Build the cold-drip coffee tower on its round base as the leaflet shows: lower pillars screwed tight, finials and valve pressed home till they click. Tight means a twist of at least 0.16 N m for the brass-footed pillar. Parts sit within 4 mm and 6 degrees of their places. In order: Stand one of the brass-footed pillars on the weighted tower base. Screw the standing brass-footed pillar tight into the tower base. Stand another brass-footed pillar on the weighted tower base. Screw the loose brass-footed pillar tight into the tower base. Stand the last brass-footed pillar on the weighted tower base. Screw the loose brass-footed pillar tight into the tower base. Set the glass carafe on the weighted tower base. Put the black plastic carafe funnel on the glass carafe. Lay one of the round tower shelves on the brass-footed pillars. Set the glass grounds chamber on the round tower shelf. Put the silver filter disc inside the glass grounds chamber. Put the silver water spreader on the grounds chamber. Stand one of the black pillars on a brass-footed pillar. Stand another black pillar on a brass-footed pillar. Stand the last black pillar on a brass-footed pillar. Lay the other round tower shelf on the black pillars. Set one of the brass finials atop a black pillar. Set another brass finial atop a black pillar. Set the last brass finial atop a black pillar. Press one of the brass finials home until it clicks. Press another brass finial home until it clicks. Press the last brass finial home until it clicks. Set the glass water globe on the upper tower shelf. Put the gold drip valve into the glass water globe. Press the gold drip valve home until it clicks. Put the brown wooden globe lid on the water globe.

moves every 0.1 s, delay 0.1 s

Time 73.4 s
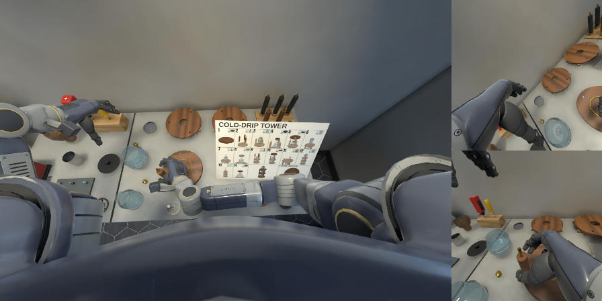C566 R438657296429570505503496600045t515517625i524576625m506577625r490540566l478539559e552626274 L405614322501600505479506402096t515512623i521394624m504394625r487393622l472396602e396607230 E497566

R501467499
R502459501e494495513
R505459507500498499500e497493517
R509463517500494497500
R516467532501490495500
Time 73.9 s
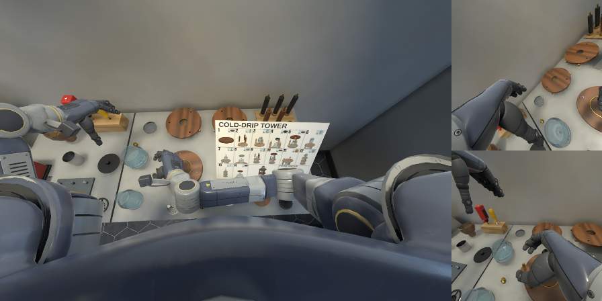C566 R440639299430571503501497600045t515517625i524576625m506577625r490540566l478539559e551624280 L405614322501600506479506402096t515512623i521394624m504394625r487393622l472396602e397607230 E497566

R523471545501486493500e522487527
R528476551501483492500e529479535
R532481552502481491500e533473538
R535485551503480491500e536468536
R537487549503479491500e536463533
